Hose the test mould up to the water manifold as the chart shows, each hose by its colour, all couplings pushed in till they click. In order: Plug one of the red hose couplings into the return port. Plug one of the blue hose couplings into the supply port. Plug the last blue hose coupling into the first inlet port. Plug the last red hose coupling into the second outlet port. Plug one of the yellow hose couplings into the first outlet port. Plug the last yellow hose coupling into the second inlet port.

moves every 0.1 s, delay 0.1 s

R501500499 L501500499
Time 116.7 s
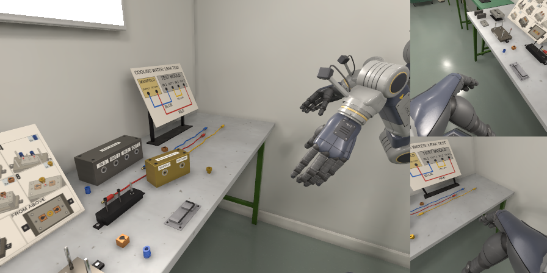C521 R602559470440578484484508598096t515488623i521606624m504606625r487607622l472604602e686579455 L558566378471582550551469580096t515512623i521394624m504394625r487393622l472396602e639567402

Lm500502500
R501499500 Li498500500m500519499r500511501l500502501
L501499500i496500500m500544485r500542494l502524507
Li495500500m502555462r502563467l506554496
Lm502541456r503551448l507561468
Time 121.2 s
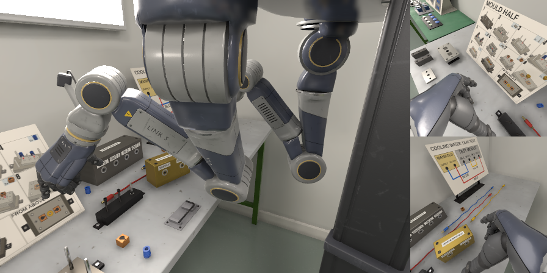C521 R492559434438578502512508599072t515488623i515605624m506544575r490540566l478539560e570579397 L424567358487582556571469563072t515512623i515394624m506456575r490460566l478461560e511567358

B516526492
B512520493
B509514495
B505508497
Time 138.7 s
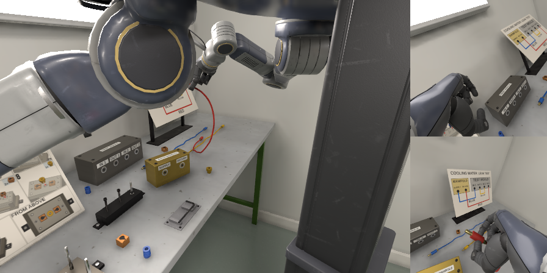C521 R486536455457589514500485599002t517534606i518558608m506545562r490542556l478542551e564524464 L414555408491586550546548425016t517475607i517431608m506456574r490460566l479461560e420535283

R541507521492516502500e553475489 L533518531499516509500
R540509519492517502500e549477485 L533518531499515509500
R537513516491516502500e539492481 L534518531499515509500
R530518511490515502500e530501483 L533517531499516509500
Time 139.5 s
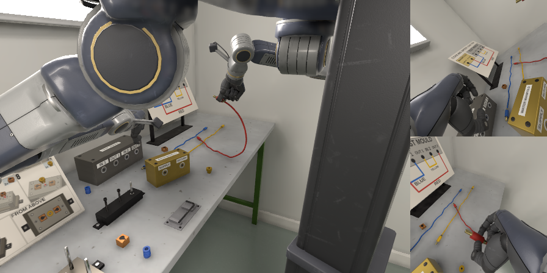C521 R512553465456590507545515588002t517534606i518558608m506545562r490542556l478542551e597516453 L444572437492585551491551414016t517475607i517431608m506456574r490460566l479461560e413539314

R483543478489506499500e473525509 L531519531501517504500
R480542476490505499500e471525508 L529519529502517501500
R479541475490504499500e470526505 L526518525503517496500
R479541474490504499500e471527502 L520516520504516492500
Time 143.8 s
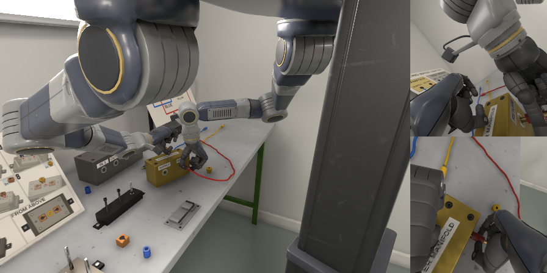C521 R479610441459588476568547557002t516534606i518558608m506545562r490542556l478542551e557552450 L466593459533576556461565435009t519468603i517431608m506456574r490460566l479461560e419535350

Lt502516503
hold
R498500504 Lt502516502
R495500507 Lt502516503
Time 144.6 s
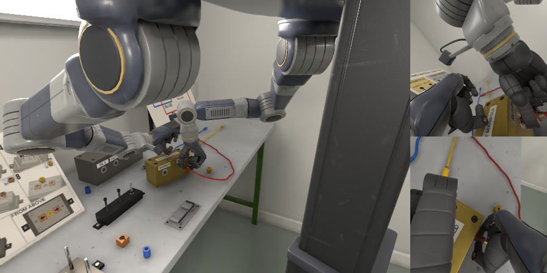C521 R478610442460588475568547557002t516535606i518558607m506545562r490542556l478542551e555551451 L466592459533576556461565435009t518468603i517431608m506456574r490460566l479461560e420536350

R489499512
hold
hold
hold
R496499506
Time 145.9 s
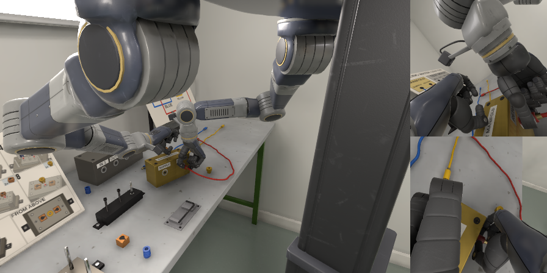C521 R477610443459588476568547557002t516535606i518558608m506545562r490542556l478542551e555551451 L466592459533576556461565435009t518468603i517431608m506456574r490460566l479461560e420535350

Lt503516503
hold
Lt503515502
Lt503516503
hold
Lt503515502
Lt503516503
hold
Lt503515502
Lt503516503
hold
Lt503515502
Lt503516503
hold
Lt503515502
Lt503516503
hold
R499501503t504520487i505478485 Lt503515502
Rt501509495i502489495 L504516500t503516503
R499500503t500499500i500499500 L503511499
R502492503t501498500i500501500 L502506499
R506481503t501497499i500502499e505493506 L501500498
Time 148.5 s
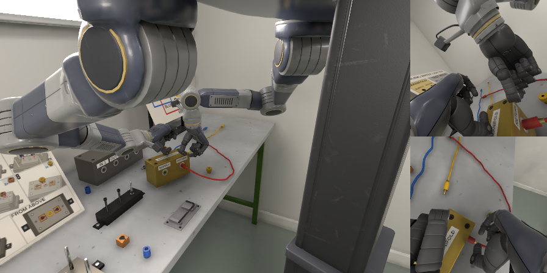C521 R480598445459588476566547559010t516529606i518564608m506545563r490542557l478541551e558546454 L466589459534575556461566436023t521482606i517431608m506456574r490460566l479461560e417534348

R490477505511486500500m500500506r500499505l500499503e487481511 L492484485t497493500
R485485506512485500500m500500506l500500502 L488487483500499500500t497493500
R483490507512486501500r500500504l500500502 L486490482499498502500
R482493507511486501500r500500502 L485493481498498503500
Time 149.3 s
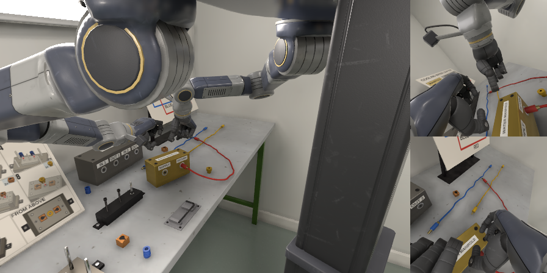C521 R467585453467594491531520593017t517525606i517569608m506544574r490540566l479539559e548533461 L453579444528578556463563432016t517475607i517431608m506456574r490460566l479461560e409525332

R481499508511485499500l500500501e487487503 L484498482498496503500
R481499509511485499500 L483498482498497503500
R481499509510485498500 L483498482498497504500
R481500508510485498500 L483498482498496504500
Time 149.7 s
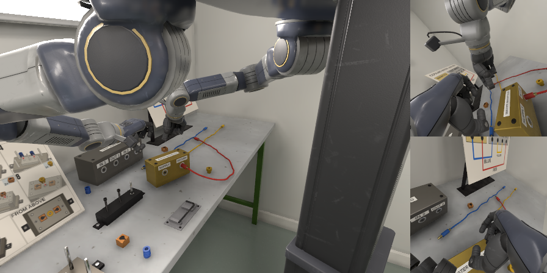C521 R459584457470595499512505599017t517525606i517569608m506544574r490540566l479539560e542527463 L446579437522580556463560428016t517475607i517431608m506456574r490460566l479461560e407521323

R481502508509485498500 L484499482498496503500
R482503508508485497500e489490500 L484499482498496503500
R483504508508484496500 L484498483499496504500
R484506508507484496500 L483498483499496504500
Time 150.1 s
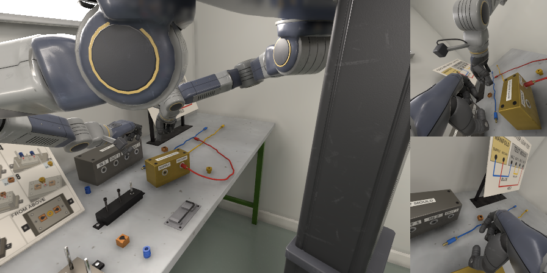C521 R450586462475597506485490598017t517525606i517569608m506544574r490540566l479539560e538523463 L437578428513583554465555424016t517475607i517431608m506456574r490460566l479461560e406517315

R485508507506483496500 L484498482498496503500
R486509506505483496500 L484499482498496503500
R488511506503483496500e495494500 L484499483499496503500
R489513506502483496500 L484498483499496503500
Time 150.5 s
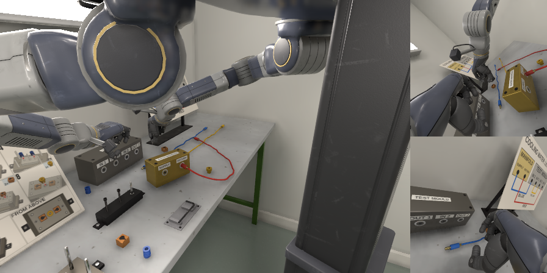C521 R443590465480598508459484590017t517525606i517569608m506544574r490540566l479539560e535521463 L429578421505584553467552421016t517475607i517431608m506456574r490460566l479461560e406513306

R491515505501483495500 L485498484499497503500
R493517504500483495500 L486499485499497503500
R494519504498483496500 L487499487499497503500
R495522503496483496500e494497499 L489499488499497503500
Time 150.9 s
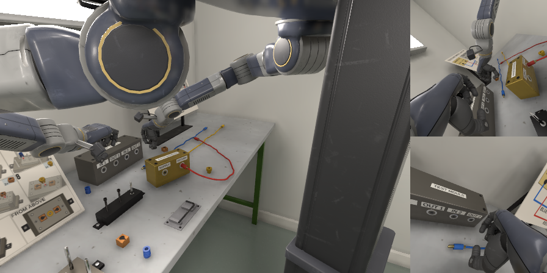C521 R439597467486599504436488576017t517525606i517569608m506544574r490540566l479539560e534519463 L421577414499585552469549419016t517475607i517431608m506456574r490460566l479461560e407511299

R496523502496483496500 L491499489499497503500
R496522503496483496500 L492499490499498502500
R497521502496483496500 L492499491499498502500
R496519503496484497500 L494499493
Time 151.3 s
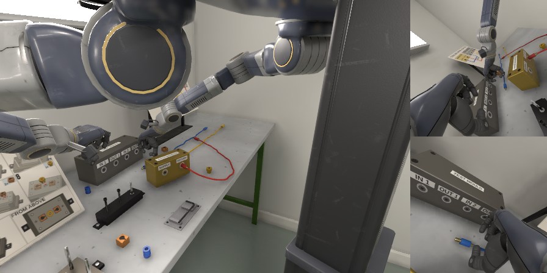C521 R437606468492600496420496560017t517525606i517569608m506544574r490540566l479539560e531518462 L417577410494586551471547417016t517475607i517431608m506456574r490460566l479461560e408509294

R497512502497490499500 L497499495
R500504500499496500500
R502500499
hold
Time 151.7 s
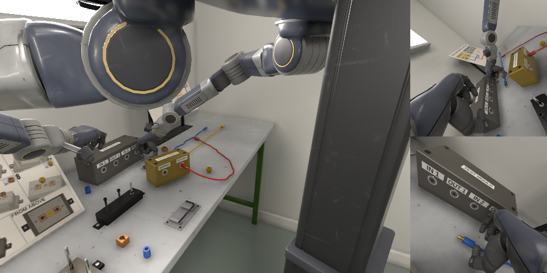C521 R435612469496599491411501546017t517525606i517569608m506544574r490540566l479539560e527518461 L415577408492586551471547416016t517475607i517431608m506456574r490460566l479461560e409508293

Rt500502500i500498500
R502507497500500501500t501505500i501495500 L502500501
R502518495i501495500 L503500503
R501521495i500495500 L504499504
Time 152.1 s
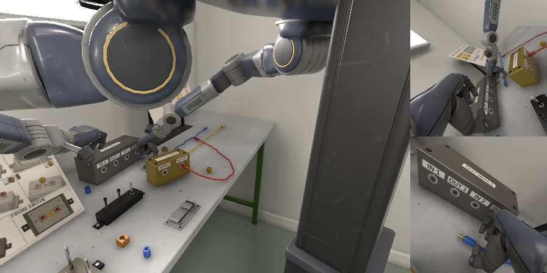C521 R436614469495599491411500546012t517528606i518566608m506544574r490540566l479539560e527519461 L415577408492586551471547416016t517475607i517431608m506456574r490460566l479461560e409508293

R501518497t500502500i500495500 L505499504
R502511499i501495500 L505500503500499501500
R501504499t500502500i501495500 L505500503
R501500499t500503500i501495500 L506499504
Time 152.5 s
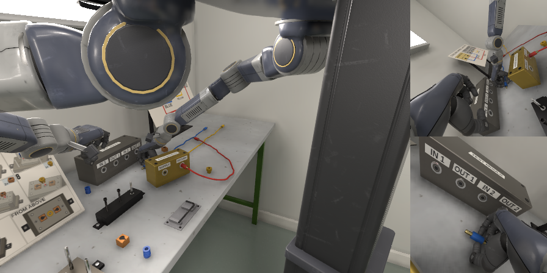C521 R436621468495599491411500546006t518531607i518560608m506544574r490540566l479539560e526525459 L417577410492586551471546416016t517475607i517431608m506456574r490460566l479461560e409509294

Rt500501499i500498499 L506500505
Rt501511494i502489493m500500498r500500498l500500498 L506500506
Rt503521487i504481486m500500497r500500497l501500497 L506500506
Rt503525484i505478483m500500497 L507500506
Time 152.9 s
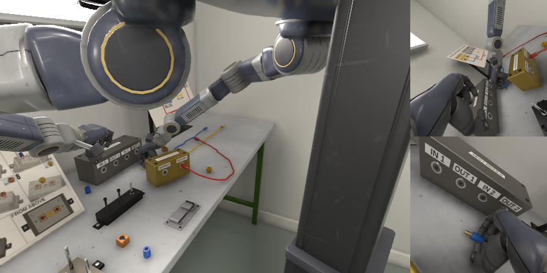C521 R436622468495599491411500546003t518532606i519558607m506544573r490540565l478539559e526525458 L419577412491586551471546416016t517475607i517431608m506456574r490460566l479461560e408511296

Rt503523486m500500497r500500497l501501497 L507499505
Rt503524486i505477484m500500497r500500497 L507499506
Rm500500497l500500498 L507500506500500501500
Ri505476483m500500497r500500497l500500498 L508500507
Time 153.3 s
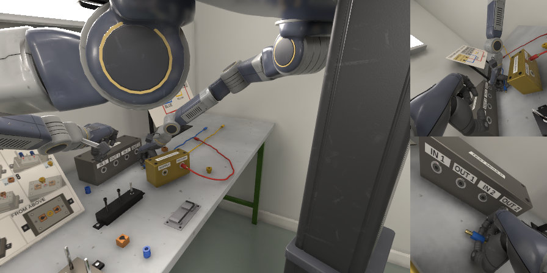C521 R436621468495599491411500546002t517535605i519558607m506544569r490540561l479540555e526525458 L421577415491586551471546416016t517475607i517431608m506456574r490460566l479461560e408512298

L508500507
R502490499m500500497r500501497l500501498 L508500508
R502479500500500501500e504485506 L508500508
R504468504501502502500t504524485i505476482m500500497r500501498l500501498 L509500508501500501500
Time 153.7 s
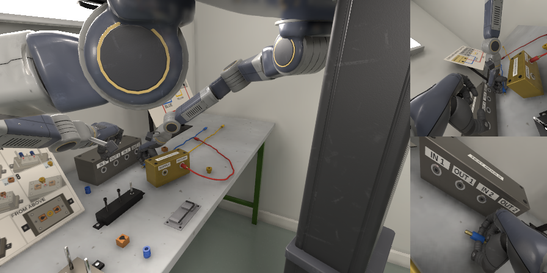C521 R435619468495599491411500546002t517535605i519558608m506544565r490541558l479540553e526524459 L424578419491586550471546416016t517475607i517431608m506456574r490460566l479461560e407515301

R508460507502504502500 L510500508
R511454511503505503500 L510500508
R513451514503506505500m500501499r499501499l500501499e525474511 L509500508
R514450516503507505500e527475509 L509500508
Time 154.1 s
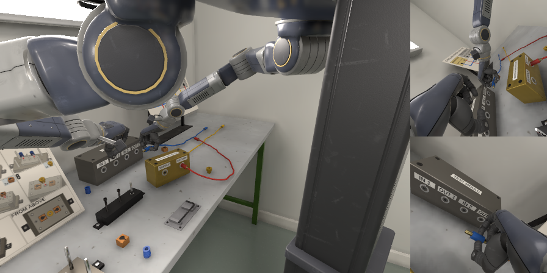C521 R438603471491599494414495550002t517535606i519558608m506544563r490541557l478541551e534514464 L428578422490585551471547417016t517475607i517431608m506456574r490460566l479461560e407518304

R515450516504508505500e526477507 L509500508500500501500
R514451516504508505500e525479505 L508500508
R514451516503507506500e523477502 L508499508
R514450517503507506500 L509500508
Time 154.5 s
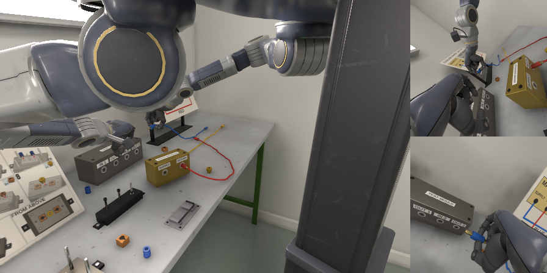C521 R444578480481598502422484560002t517535606i519558608m506545562r490542556l478542551e547504467 L431578427490585551470546417016t517475607i517431608m506456574r490460566l479461560e407521308

R514451516503508506500 L509501508
R513449516503508506500e519477498 L509499508
R514451516503507506500e519477497 L509500508500500501500
R516451517503507506500e521483496 L508501508
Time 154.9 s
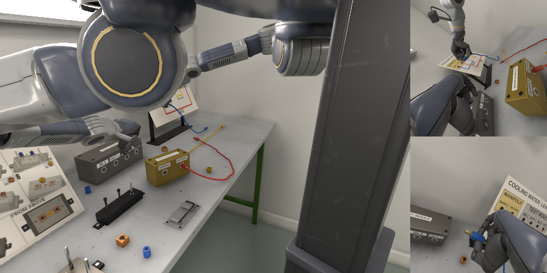C521 R450556488473596510432474568002t517535606i519558608m506545562r490542556l478542551e557494466 L435578431490585551470546416016t517475607i517431608m506456574r490460566l479461560e407523312

R519453517502509506500e524496497 L508501508
R525457516501511507500e528508497 L509501508
R533462515501513507500e531508495 L509501508
R542471513499515507500e534503492 L508501508
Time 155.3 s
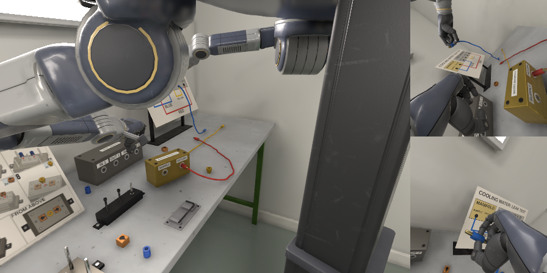C521 R459536496465592517446465577002t517535606i519558608m506545562r490542556l478542551e569491465 L439579434489585551470546416016t517475607i517431608m506456574r490460566l479461560e408526316

R548479511498517507500e535500489 L508500507500500499500
R551490508497517506500e537500486 L509501507
R553498505496517505500e536503484 L508502507
R554502504496517505500e535506482 L508502508
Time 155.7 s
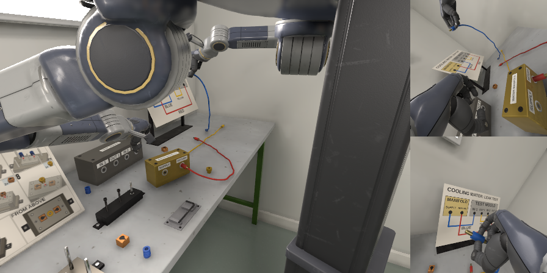C521 R481529501461589523470464588002t517535606i519558608m506545562r490542556l478542551e586492459 L442580438490586551470546416016t517475607i517431608m506456574r490460566l479461560e409528320

R554504504496517505500e534508480 L507502508500500499500
R552506501495517505500e531507479 L508502507500501498500
R549509497493517506500e527510479 L507502506
R542515488492516505500e523510481 L507503506500501499500
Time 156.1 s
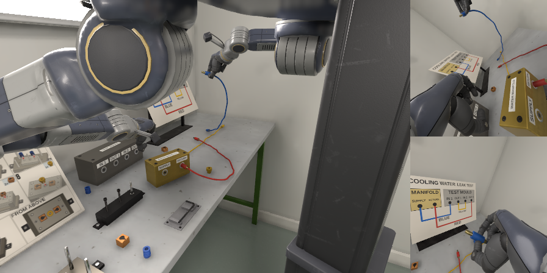C521 R504531502460588527498469595002t517535606i519558608m506545562r490542556l478542551e601495450 L446581442492586551470546416016t517475607i517431608m506456574r490460566l479461560e410530325

R532522477491515504500e517513486 L506503506500500498500
R516528468489512504500e506513495 L506503506500500497500
R500531462489507503500 L505504506500501497500
R488532459490504501500 L504504505500501497500
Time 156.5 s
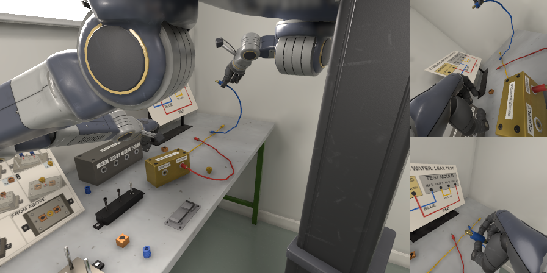C521 R515541492459588523519484597002t517535606i519558608m506545562r490542556l478542551e610501443 L449583445495586550471547416016t517475607i517431608m506456574r490460566l479461560e411532329

R482531458490502500500e479515520 L503505504500501497500
R481530458490502500500e475514522 L504505503500501497500
R481530458491502501500e472520521 L503505502500501497500
R481530458491501501500e469524519 L502505501500501496500
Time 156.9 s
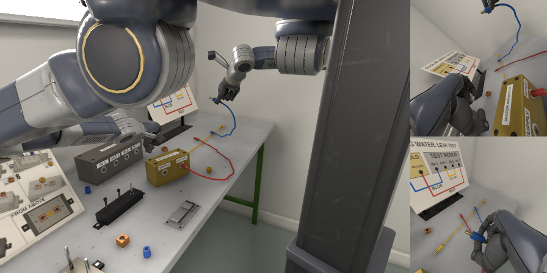C521 R508555473458590511523499597002t517535606i519558608m506545562r490542556l478542551e602508450 L450585448500587550472548417016t517475607i517431608m506456574r490460566l479461560e411533332

R481530459490502500500e465524519 L502505501499501496500
R479531461489503500500e460526517 L502505501499501496500
R478532463489505500500e457530513 L501506501500501496500
R477533464489507499500e454534509 L501505501500501497500
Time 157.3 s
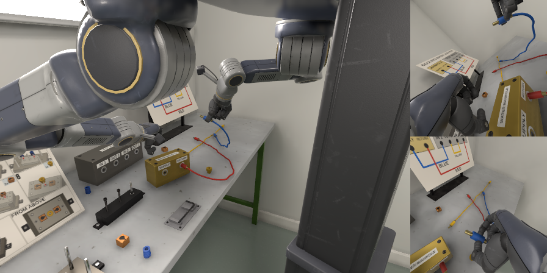C521 R498569456457590499527514595002t517535606i519558608m506545562r490542556l478542551e587519458 L451588449506587549474548417016t517475607i517431608m506456574r490460566l479461560e412532334

R476533465489508499500e454534504 L502504501500501497500
R475534467488509499500e456533498 L502504500500501497500
R473535469488510498500 L502504500500501497500
R473535471488511498500 L502503501500501497500
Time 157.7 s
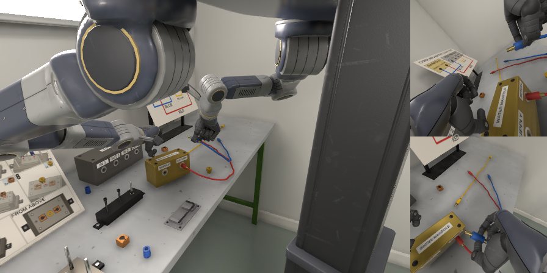C521 R487585441457590489540529587002t517535606i519558608m506545562r490542556l478542551e568534460 L452590450511587548475549417016t517475607i517431608m506456574r490460566l479461560e412532335

R474534473488512497500 L502503500
R475531476489512497500e468523485 L501506500500500499500
R478528479490510497500e473517486 L501509499
R482524482491508498500e479514487 L501511499
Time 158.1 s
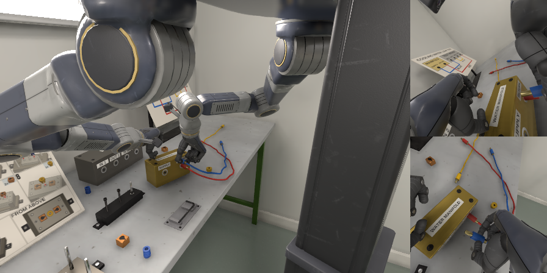C521 R475600430459589481556541572002t517535606i519558608m506545562r490542556l478542551e551547453 L453593450514587548476550417016t517475607i517431608m506456574r490460566l479461560e413533336

R485520484493507498500e483512489 L501512499
R489517489495506499500e487509491 L500517499
R492515494496504499500 L500521500
R495509499 L500523502
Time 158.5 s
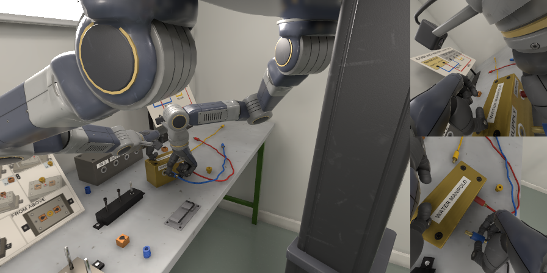C521 R470608423459588477563546563002t517535606i519558608m506545562r490542556l478542551e543552448 L453594449514587548476550417013t516472605i517431608m506456574r490460566l479461560e413534337

R498504502 Lt501506502
Lt502508502
Lt502509503
Lt503510503
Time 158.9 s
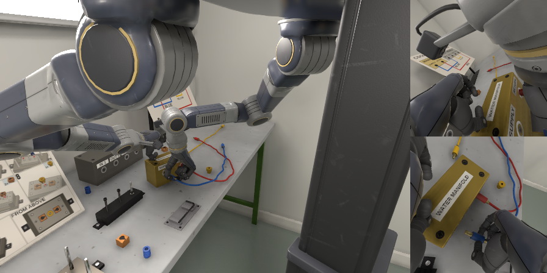C521 R469610422459588476564546561002t517535606i519558608m506545562r490542556l478542551e542553447 L453595449513588546475548416011t516469604i517431608m506456574r490460566l479461560e413532338

Lt503511504
Lt503512504
R499500502 Lt503513504
hold
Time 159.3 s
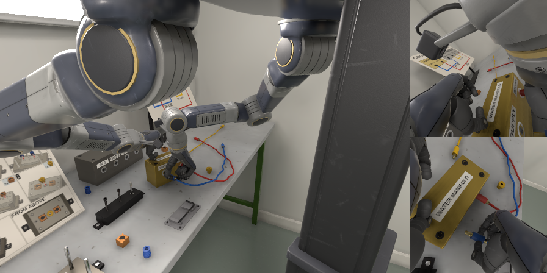C521 R469610423459588476564546561002t517535606i519558608m506545562r490542556l478542551e542553447 L453594449512588546475547415012t516471605i517431608m506456574r490460566l479461560e413532339

R499500502 Lt503513503
Rt506524485r500501500 Lt503513503
Lt503513502
Lt503514502
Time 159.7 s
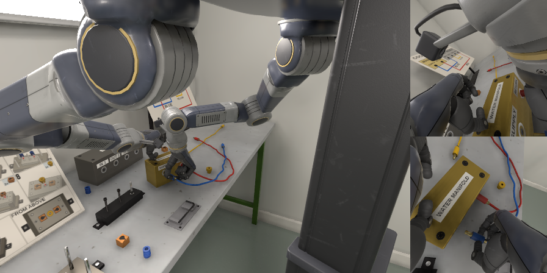C521 R469610423459588476564546561002t518534606i519558608m506545562r490542556l478542551e542553447 L453594450512588545475547415014t517472606i517431608m506456574r490460566l479461560e413531339

Lt503514501
Lt503513501
Lt504511500
hold
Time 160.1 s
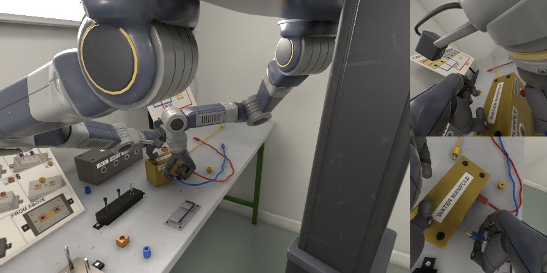C521 R469610423459588476564546561002t518534606i519558607m506545562r490543556l478542551e542553447 L453594450512588545475547415014t517473605i517431608m506456574r490460566l479461560e413531339

Lt505511501
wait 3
Lt504512502
Lt503512502
hold
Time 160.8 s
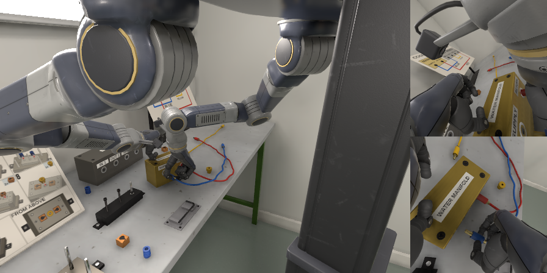C521 R468610423459588476564546561002t519534606i519558607m506545562r490543556l478542551e542553447 L452594450512588545475547415013t518472604i517431608m506456574r490460566l479461560e413531339

hold
hold
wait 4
R497501505498502499500
R493502509497503499500
